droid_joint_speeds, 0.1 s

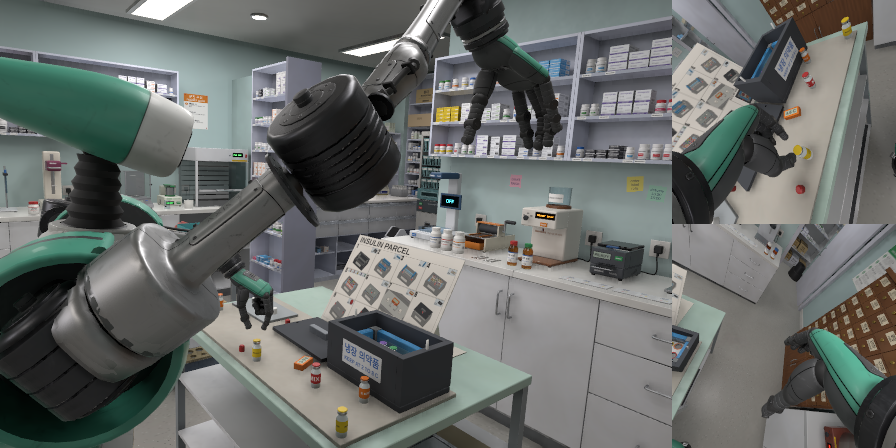R joints 135 16 -81 45 -95 99 -152, 568 -135 556, 0 0 -100, 100 0 0, 96, tips 15 -12 123, 21 106 124, 4 106 125, -13 107 122, -28 104 102. L joints 89 118 -96 128 103 -44 -29, 336 399 104, 4 -2 -100, -87 50 -4, 12, tips 15 -27 124, 16 -66 126, 6 -43 74, -10 -41 66, -22 -39 60. Torso joints 284. Base. Camera 96 -665 523, 38 91 -15, 93 -38 4

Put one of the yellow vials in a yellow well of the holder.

[0.00, 0.01, 0.00, 0.01, 0.00, 0.00, 0.01, 0.00, 0.000, 0.000, 0.000, 0.000, 0.000, 0.000, 0.000, 0.000, 0.000, 0.000, 0.000, 0.000, 0.000, 0.000, 0.000, -0.14, -0.09, -0.29, -0.08, -0.09, 0.37, -0.12, 0.84, 0.000, 0.000, 0.000, 0.000, 0.000, 0.000, 0.000, 0.000, 0.000, 0.000, 0.000, 0.000, 0.000, 0.000, 0.000, 0.000, 0.000, 0.000, 0.00]
